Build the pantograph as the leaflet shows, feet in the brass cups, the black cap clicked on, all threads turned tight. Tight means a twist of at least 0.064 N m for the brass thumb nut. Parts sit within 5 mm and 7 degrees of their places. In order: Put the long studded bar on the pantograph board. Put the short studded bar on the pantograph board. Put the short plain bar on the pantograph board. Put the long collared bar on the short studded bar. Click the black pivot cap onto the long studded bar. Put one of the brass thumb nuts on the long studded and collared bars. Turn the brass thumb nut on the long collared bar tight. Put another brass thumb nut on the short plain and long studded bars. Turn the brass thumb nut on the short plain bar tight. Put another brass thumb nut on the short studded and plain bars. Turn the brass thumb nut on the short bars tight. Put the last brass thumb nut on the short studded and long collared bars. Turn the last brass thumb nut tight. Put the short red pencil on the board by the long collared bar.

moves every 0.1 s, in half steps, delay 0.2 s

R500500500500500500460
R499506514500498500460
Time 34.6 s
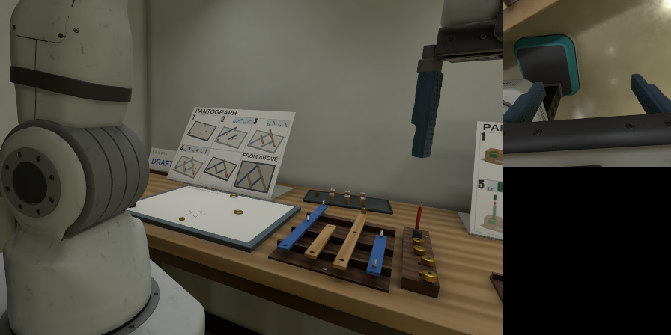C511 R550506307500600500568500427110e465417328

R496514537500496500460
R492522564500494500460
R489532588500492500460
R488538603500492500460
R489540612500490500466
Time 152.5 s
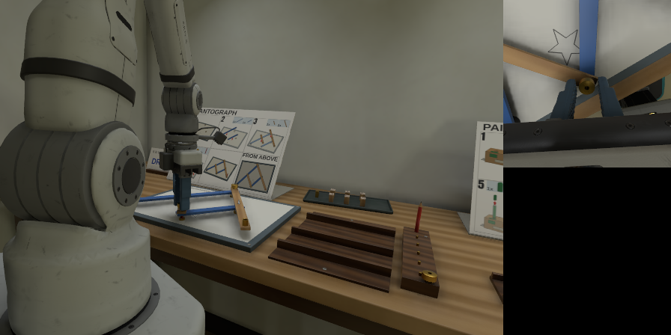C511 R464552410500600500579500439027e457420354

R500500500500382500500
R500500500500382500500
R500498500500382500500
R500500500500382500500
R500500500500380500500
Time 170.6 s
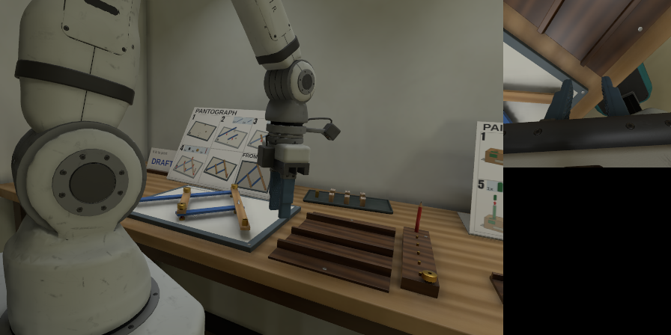C511 R522544379499600501541501409036e472419341

R614500439499430497500
R616502440499430497500
R614506439498432499500
R611514442498432499500
R592522452501440498500
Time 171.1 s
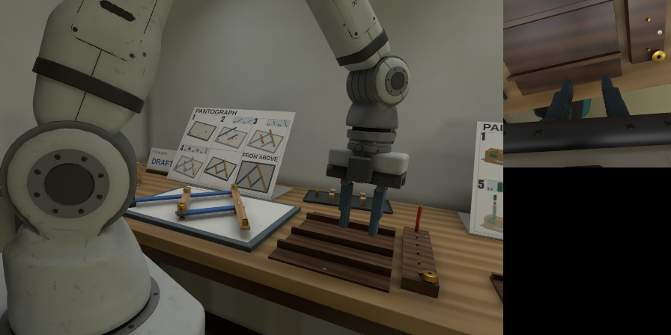C511 R553544363500600501588501453036e490424341

R563530466501456498500
R535524482499472497500
R516512493
hold
hold
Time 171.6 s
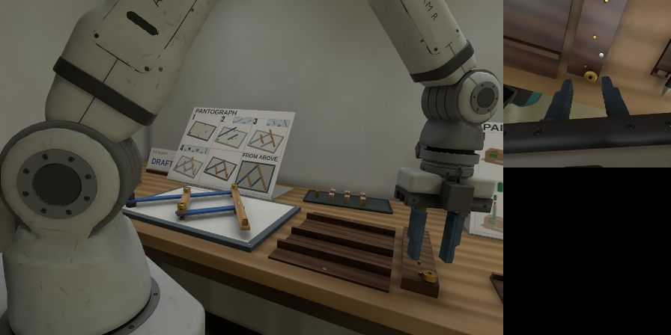C511 R571550353500600500600500494036e503429339

hold
R499514502
R499528502
R500530500
R500524500
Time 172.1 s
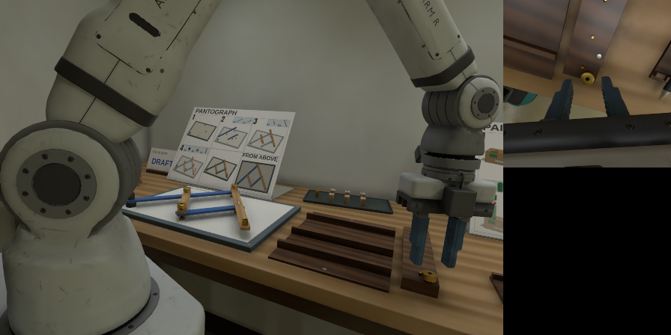C511 R571553354500600500600500493036e504430340

R500516500
R500510500
hold
hold
R500500500
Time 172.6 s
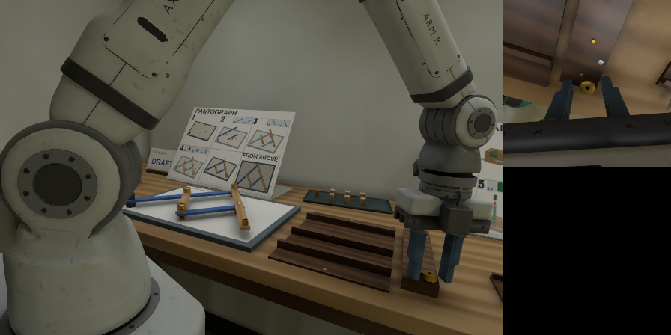C511 R571557353500600500600500493036e507432340

hold
R500500500500500500475
hold
hold
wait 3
R500498500
